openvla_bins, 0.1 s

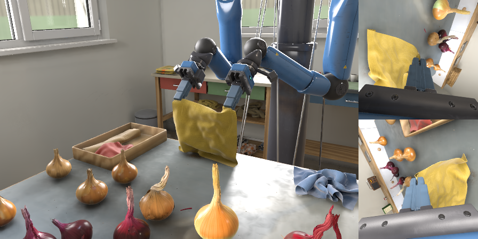R 1 -73 1047, -42 83 -36, 43 54 72, 2. L 152 -44 936, -43 83 -36, -42 -54 -73, 2. Base. Camera 452, -3 -95 -31

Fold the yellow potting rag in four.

128 128 128 128 128 128 8 128 128 128 128 128 128 8 128 128 128
